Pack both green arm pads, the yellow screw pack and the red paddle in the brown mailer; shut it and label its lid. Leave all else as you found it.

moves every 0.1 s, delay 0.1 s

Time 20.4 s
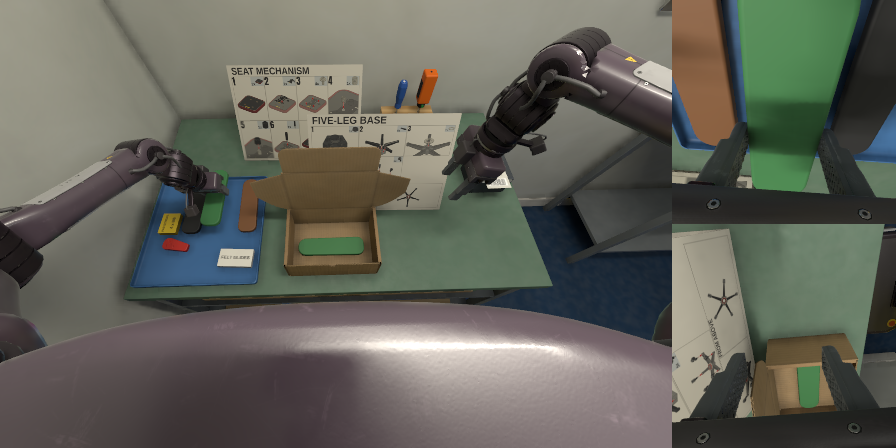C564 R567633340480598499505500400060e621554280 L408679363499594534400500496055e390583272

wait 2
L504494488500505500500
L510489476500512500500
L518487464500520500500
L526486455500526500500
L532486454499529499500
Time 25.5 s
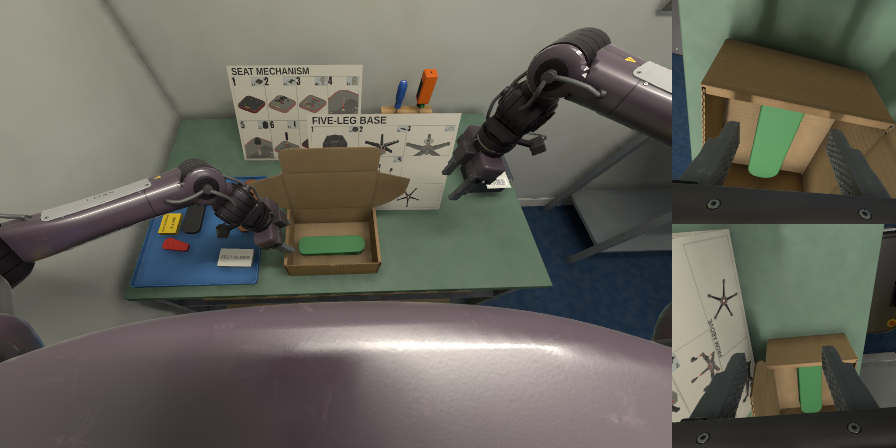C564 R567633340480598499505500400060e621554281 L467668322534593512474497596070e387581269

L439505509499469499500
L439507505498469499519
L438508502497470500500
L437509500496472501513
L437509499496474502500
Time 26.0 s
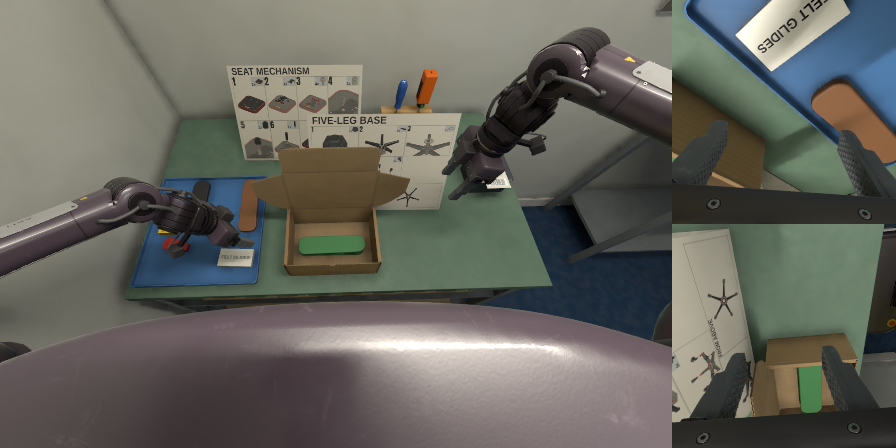C564 R567633341480598499505500400060e621554281 L433670326523594527425500566089e377573252

L437509497496477502508e495489491
L437509496496480502500
L438509495496482502500
L441510493496486502500
L444509492497490502500
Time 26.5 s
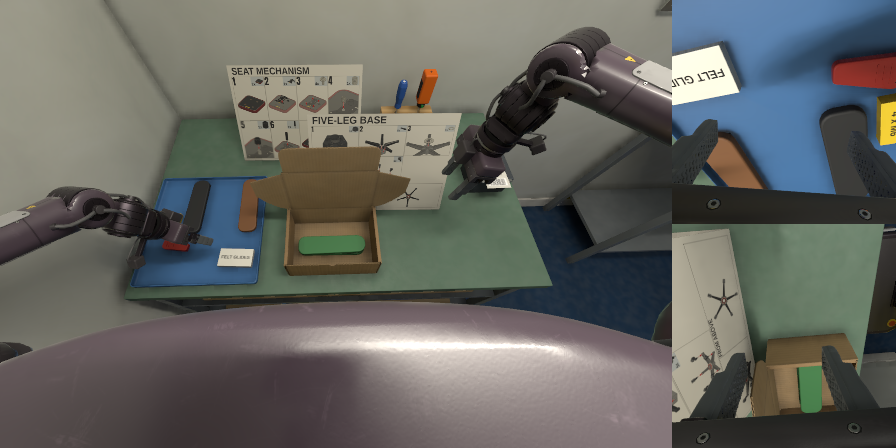C564 R567633341480598499505500400060e621554281 L394676324508596525403501526105e374567245

L457507493499495501500
L472504495
L487502497500500501500
hold
L501499499
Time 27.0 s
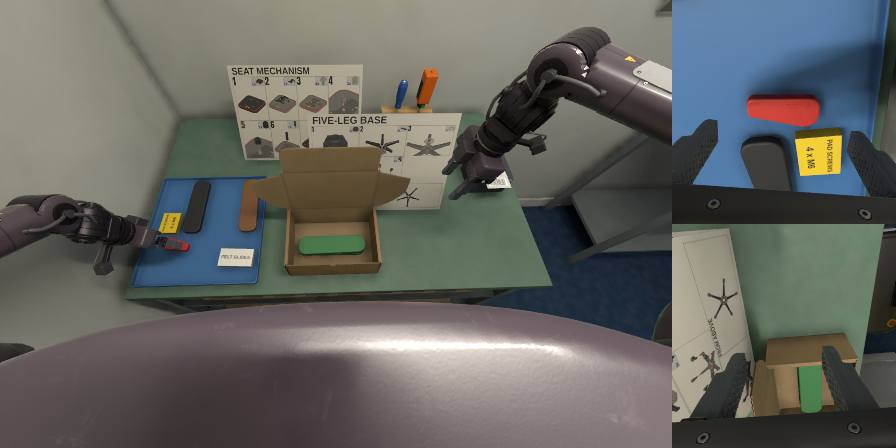C564 R567633341480598499505500400060e622554281 L378680321505597524402500520105e374567244

hold
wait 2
L501499499
L502499499
hold
hold
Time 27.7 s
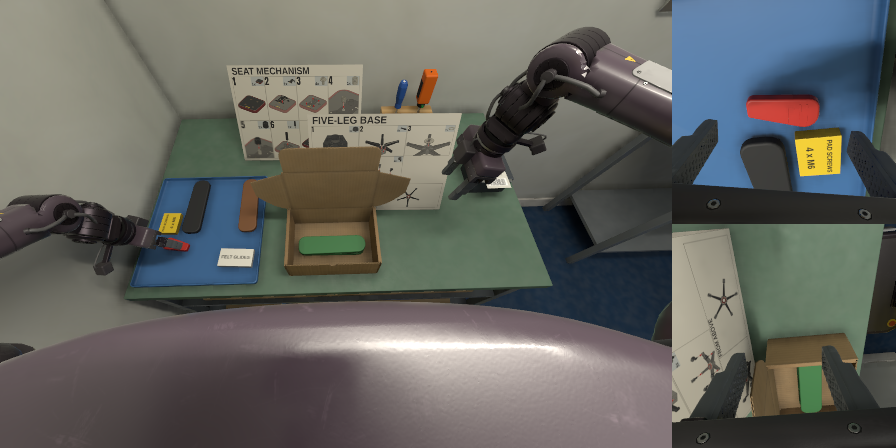C564 R567633341480598499505500400060e621554281 L378679321505597524402500520105e374567244

hold
L501511501503500499500
L502523504507501498500
L502528506506501499500
L502527506504500500500
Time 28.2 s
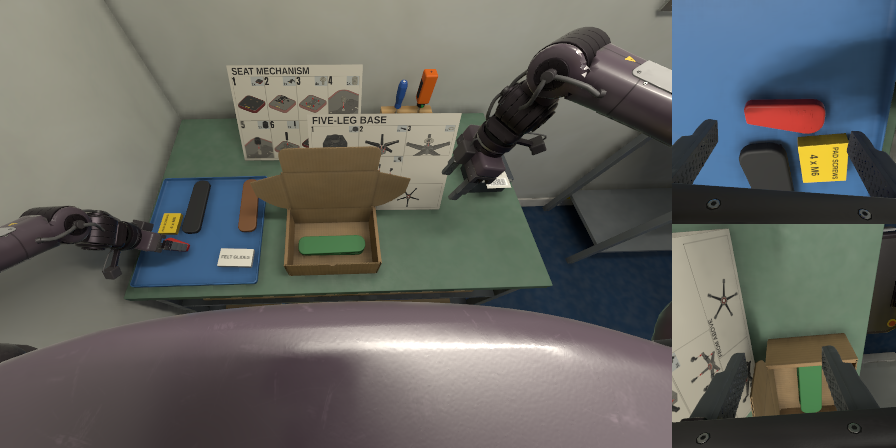C564 R567633341480598499505500400060e621554281 L378688323506595530402500520105e375571246

L503521505
L502513504501500500500
L501506501
L501501499
L501499499
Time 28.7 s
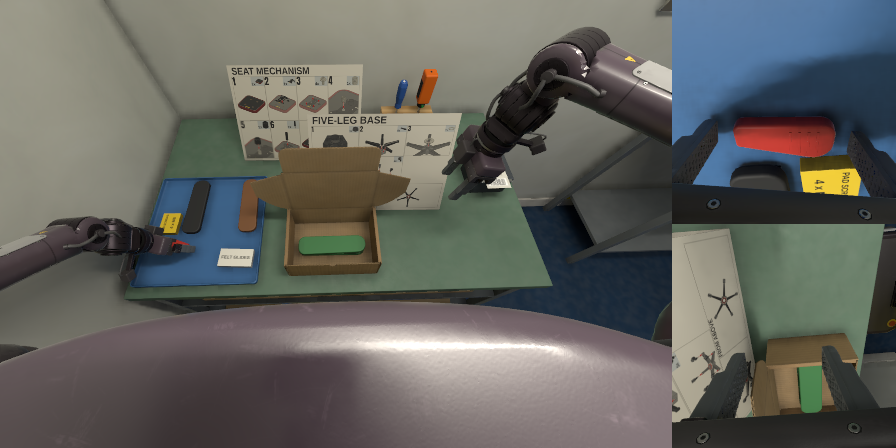C564 R567633341480598499505500400060e621554281 L379695325507595532402500521105e377576248

L501499499500500500471
hold
hold
hold
hold
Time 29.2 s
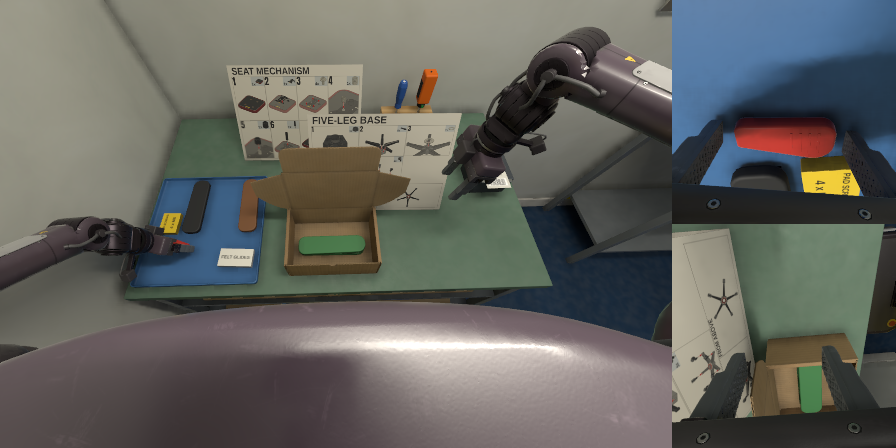C564 R567633341480598499505500400060e621554281 L379695325507595532402500521090e377576249

hold
L500497499
L500490499
L501481499
L502472497
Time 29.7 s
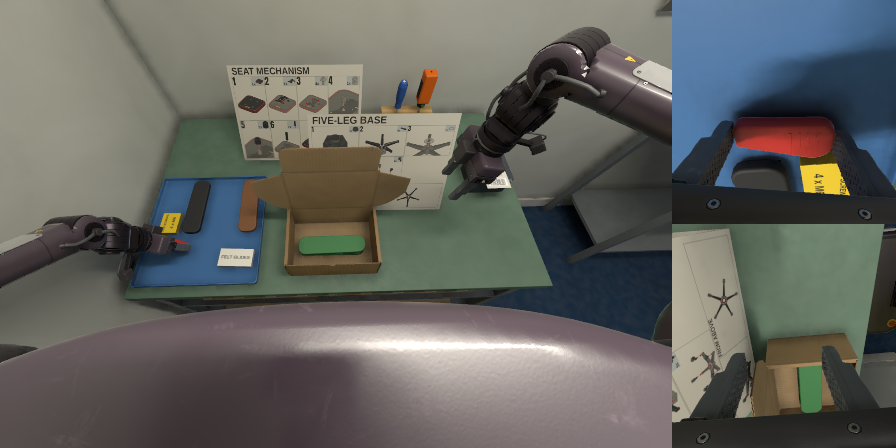C564 R567633341480598499505500400060e622554281 L379692325507595532402500521080e377575248

L503468495
L503471495
L503480497
L502490498
hold
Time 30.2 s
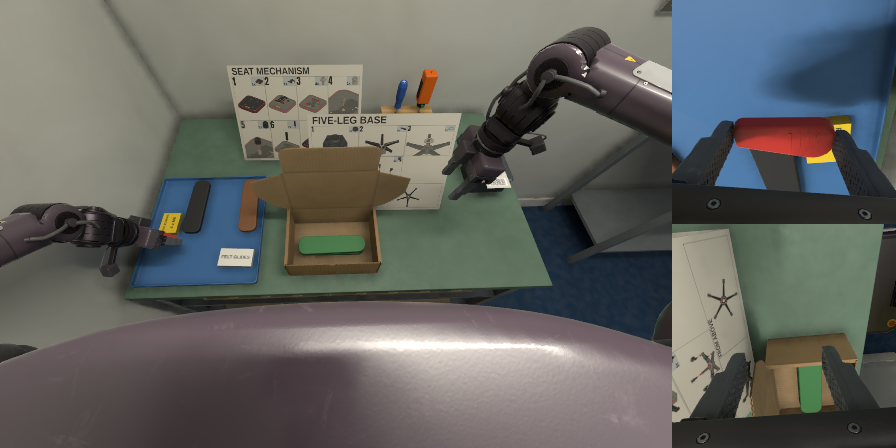C564 R567633341480598499505500400060e621554281 L380679324506595532402500520080e373566242

hold
hold
L512497503
L527495506500501500500
L543492507500502500500e502503509
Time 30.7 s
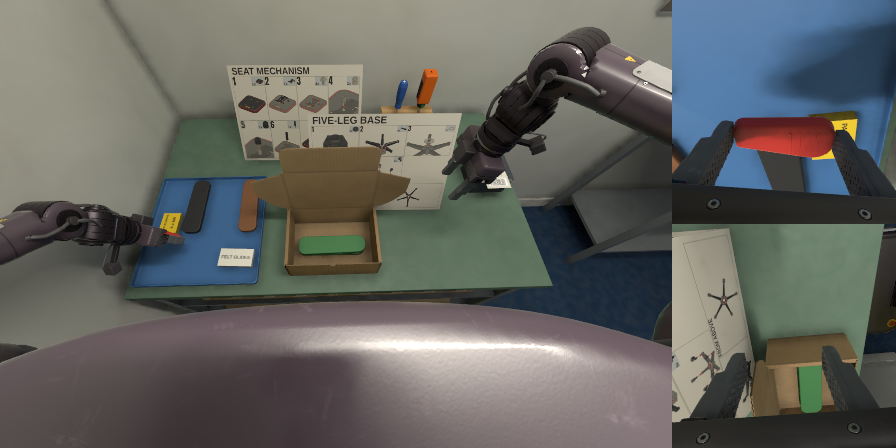C564 R567633341480598499505500400060e622554281 L385678325507595532402500521080e374567243

L554490507500503500500
L560488505500503500500
L562488502500503500500
L561488500500504500500
L561488498500504500500
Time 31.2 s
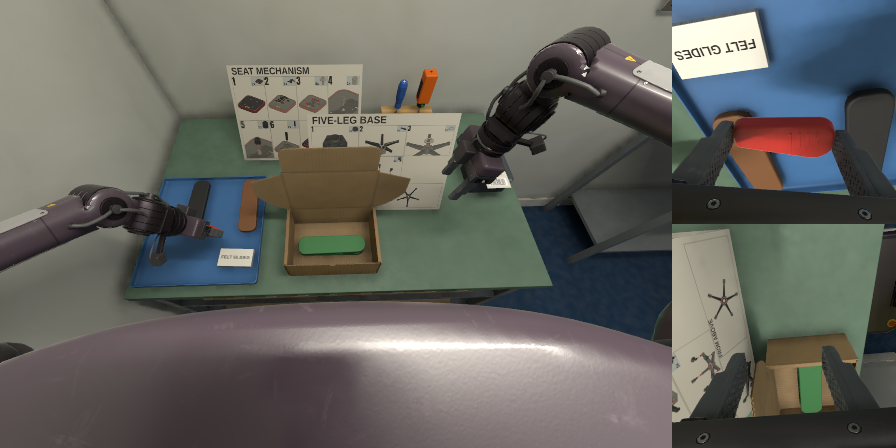C564 R567633341480598499505500400060e621554281 L417672328509595531404500527080e376571250

L562489497500504500500e511514524
L563490498500505499500
L562491498500505499500
L562493497500504500500
L562495497500503500500
